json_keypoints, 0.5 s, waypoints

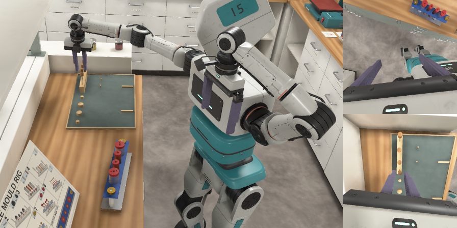R 404 -724 145, -5 -9 -99, -86 51 0, 30. L 252 215 455, 0 0 -100, 0 -100 0, 128. Base. Camera 870 970 1169, -41 -69 -60, -88 47 7
{"right": {"points": [409.8, -712.6, 264.6, 425.2, -736.2, 145.3, 382.2, -711.0, 145.2]}, "left": {"points": [252.2, 215.4, 574.6, 252.2, 141.2, 454.7, 252.1, 289.2, 454.5]}, "base": [0.0, 0.0, 0.000]}

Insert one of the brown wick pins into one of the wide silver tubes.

{"right": {"points": [409.5, -712.1, 238.8, 412.1, -728.2, 119.5, 394.9, -718.1, 119.4]}, "left": {"points": [252.1, 215.7, 574.4, 252.1, 141.5, 454.6, 252.1, 289.5, 454.3]}}
